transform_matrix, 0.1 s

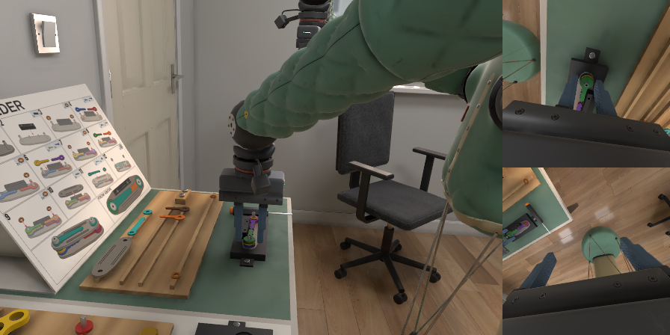R 537 84 1114, 0 0 -100, 0 -100 0, 110. L 552 429 857, 0 0 -100, 96 26 0, 29. Base. Camera 359 993 1190, 31 -89 -32, -94 -34 4
right matrix: 1.000 -0.001 -0.002 0.537 -0.001 -1.000 -0.002 0.084 -0.002 0.002 -1.000 1.114; gripper: 0.110
left matrix: -0.264 0.965 0.001 0.552 0.965 0.264 -0.002 0.429 -0.002 0.001 -1.000 0.857; gripper: 0.029
base: 0.000 0.000 0.000

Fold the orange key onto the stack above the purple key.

right matrix: 1.000 -0.001 -0.002 0.537 -0.001 -1.000 -0.003 0.084 -0.002 0.003 -1.000 1.114
left matrix: -0.264 0.965 0.002 0.553 0.965 0.264 -0.001 0.430 -0.001 0.001 -1.000 0.867; gripper: 0.036
